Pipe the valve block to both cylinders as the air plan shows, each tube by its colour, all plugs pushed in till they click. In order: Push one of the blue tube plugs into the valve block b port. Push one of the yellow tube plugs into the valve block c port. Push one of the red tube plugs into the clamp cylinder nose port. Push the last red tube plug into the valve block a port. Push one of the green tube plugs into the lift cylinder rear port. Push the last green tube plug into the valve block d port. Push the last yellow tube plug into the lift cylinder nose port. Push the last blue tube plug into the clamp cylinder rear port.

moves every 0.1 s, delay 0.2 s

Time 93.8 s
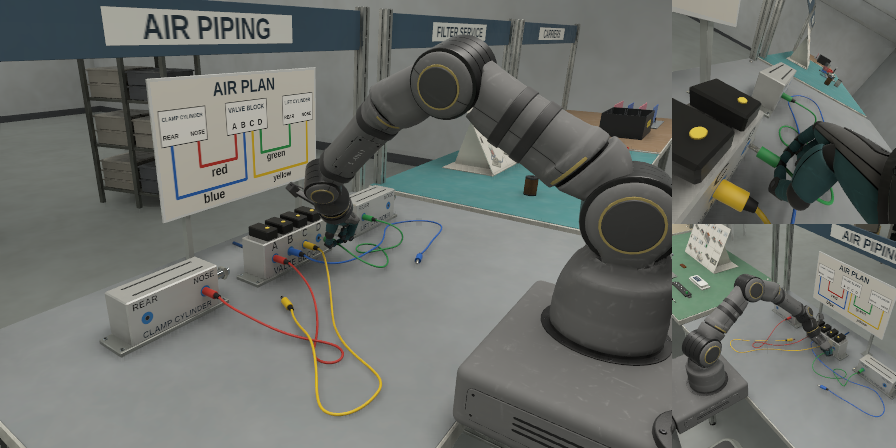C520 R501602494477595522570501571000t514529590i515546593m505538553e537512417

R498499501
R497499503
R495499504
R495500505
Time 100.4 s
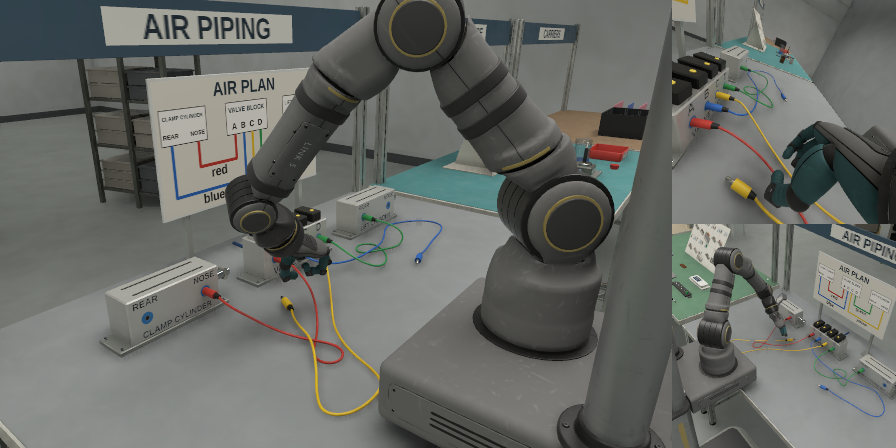C520 R485595443484593533590500544010t514523590i514555591m505537562e521496393

hold
hold
hold
hold
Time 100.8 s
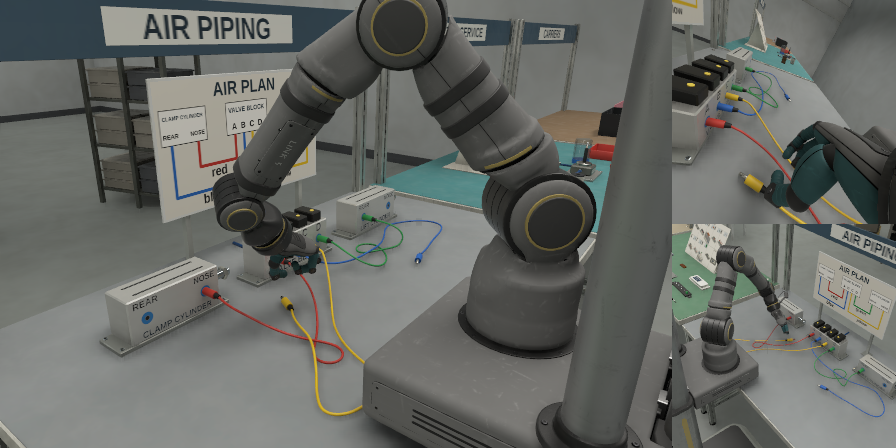C520 R483595443483593533590500544010t514523590i514555591m505537562e518496394

hold
R500510501
R499520501
R499532501
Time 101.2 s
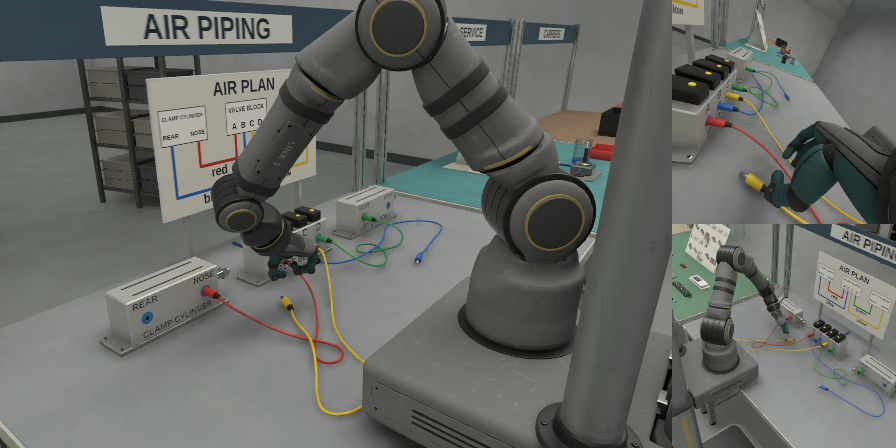C520 R482595443484593533590500544010t514523590i514555591m505537562e517496394

R498538500
R499537500
R499532500
R500524501
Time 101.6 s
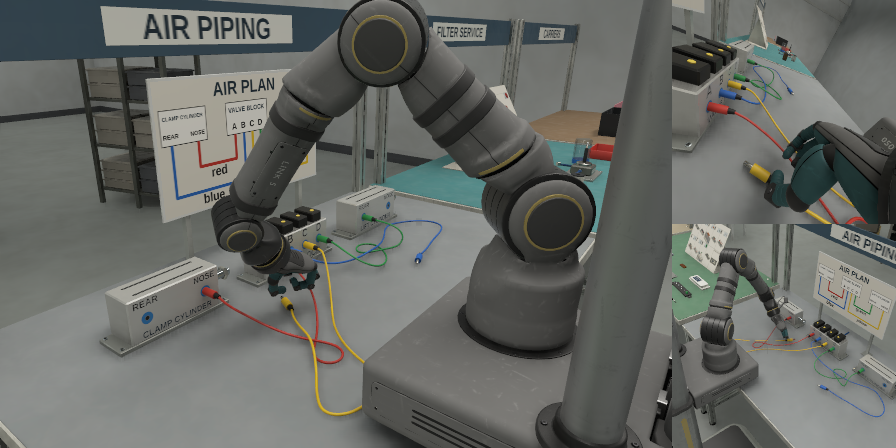C520 R482604443484593533590500544010t514523590i514555591m505537562e513500394

R501517501
R501510501
hold
hold
